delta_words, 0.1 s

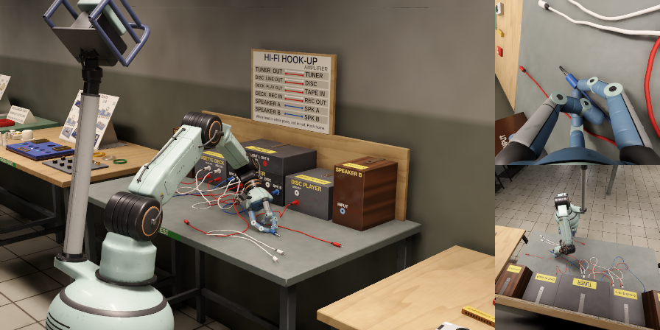R 76 732 2048, 34 71 -62, -33 71 62, 16, tips 0 28 100, 8 4 143, -10 4 143. Base. Camera 745, 0 24 97, 100 0 0

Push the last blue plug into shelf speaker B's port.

R up 9 close 15t500500500i491499496m508500497 B500500500
